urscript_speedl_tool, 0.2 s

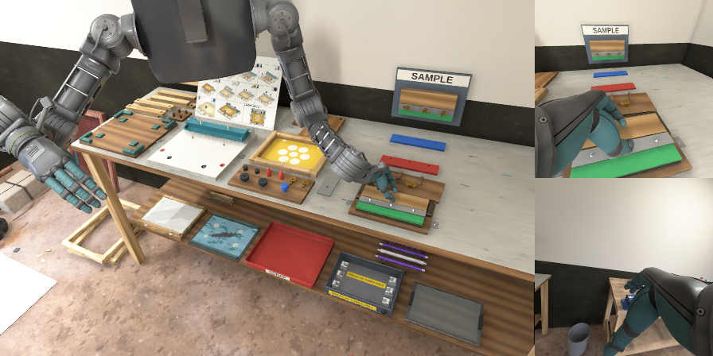R -372 440 560, 52 86 -3, 52 -34 -78, 96, tips 15 -12 123, 21 106 124, 4 106 125, -13 107 122. L 310 795 887, 49 84 -23, -39 -2 -92, 15, tips 15 -26 124, 15 -69 126, 6 -44 74, -10 -41 66. Base. Camera 869, -6 62 78, 100 9 0

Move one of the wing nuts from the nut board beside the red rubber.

speedl(in_tool([0.000, 0.000, 0.000, 0.00, 0.00, 0.00]), a=5) # right
rq_move(0) # right
set_thumb([0.000, 0.000, 0.000]) # right
set_index([0.000, 0.000, 0.000]) # right
set_middle([0.000, 0.000, 0.000]) # right
set_ring([0.000, 0.000, 0.000]) # right
speedl(in_tool([0.034, -0.188, -0.019, -0.02, 0.05, 0.05]), a=5) # left
rq_move(216) # left
set_thumb([0.000, 0.000, 0.000]) # left
set_index([-0.003, -0.001, 0.005]) # left
set_middle([0.000, 0.000, 0.000]) # left
set_ring([0.000, 0.000, 0.000]) # left
set_base([0.000, 0.000, 0.00])
